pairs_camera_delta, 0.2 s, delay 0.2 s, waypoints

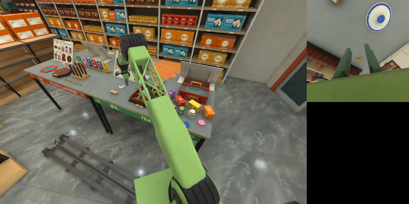R -274 -181 1184, 0 73 68, -42 -62 67, 36. Base. Head -16 43. Camera 746, 0 -73 -69

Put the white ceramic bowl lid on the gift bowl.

position x=-68 y=-16 z=+42 rotation rx=+0.6 ry=-0.5 rz=-0.1 | base forward=+0 left=+0 turn_left=+0.0
